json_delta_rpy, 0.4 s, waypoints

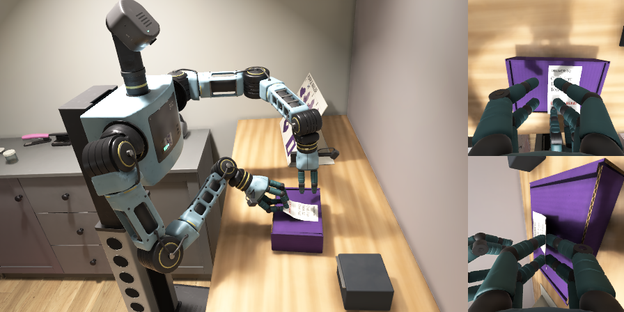R 452 15 952, 82 6 -57, -57 -5 -82, 0, tips 18 -5 129, 19 5 130, -19 4 130, -19 -6 129. L 523 54 994, 3 0 -100, 4 -100 0, 21, tips 19 19 131, 19 -19 131, -19 -19 131, -19 19 131. Base. Camera 526 -848 1643, -21 84 -51, 98 19 -9

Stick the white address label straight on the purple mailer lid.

{"right": {"position": {"x": -1.6, "y": -0.2, "z": 0.3}, "rotation": {"roll": 0.1, "pitch": -0.5, "yaw": 0.0}, "thumb": {"thumb_x": -0.2, "thumb_y": 14.0, "thumb_z": -7.0}, "index": {"index_x": 1.0, "index_y": -25.1, "index_z": -16.1}, "middle": {"middle_x": 1.0, "middle_y": -24.9, "middle_z": -16.0}, "ring": {"ring_x": 1.0, "ring_y": 20.1, "ring_z": -11.1}}, "left": {"position": {"x": -0.3, "y": 0.1, "z": -0.2}, "rotation": {"roll": 0.0, "pitch": -0.1, "yaw": -0.5}, "thumb": {"thumb_x": 0.0, "thumb_y": 0.0, "thumb_z": 0.1}, "index": {"index_x": 0.0, "index_y": -0.4, "index_z": 0.1}, "middle": {"middle_x": 0.0, "middle_y": -0.4, "middle_z": 0.1}, "ring": {"ring_x": 0.0, "ring_y": 0.2, "ring_z": 0.4}}, "base": {"forward": 0.2, "left": 0.3, "turn_left": 0.0}}
